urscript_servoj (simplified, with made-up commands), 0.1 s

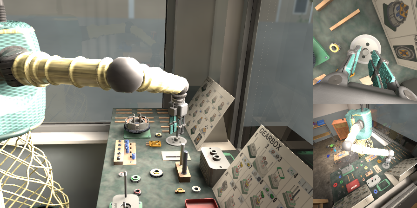R joints 105 65 60 102 -87 -73 17, 708 -452 62, -1 0 -100, 29 -96 -1, 32. Torso joints 694. Base. Camera -70 -1436 640, 52 79 -33, 84 -54 3
servoj([1.8329, 1.1430, 1.0398, 1.7813, -1.5167, -1.2674, 0.3028])
rq_move(183)
set_torso([0.694])
set_base([0.000, 0.000, 0.0000])

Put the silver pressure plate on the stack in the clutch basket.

servoj([1.8313, 1.1425, 1.0386, 1.7808, -1.5181, -1.2648, 0.3027])
rq_move(184)
set_base([0.000, 0.000, 0.0001])
